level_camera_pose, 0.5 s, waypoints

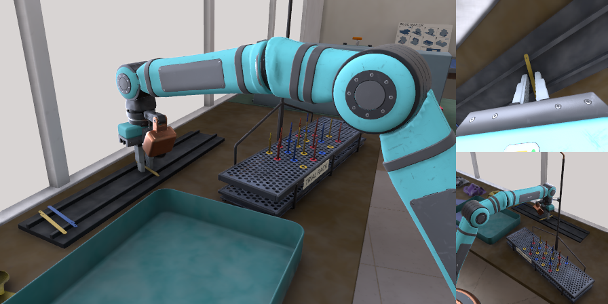R -207 411 857, 1 100 0, 74 0 68, 14. Base. Camera 438, 1 39 92, 100 -2 0
R448603464501600500574500568014 B500500500

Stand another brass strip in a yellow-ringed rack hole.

R450597462493600507574500568014
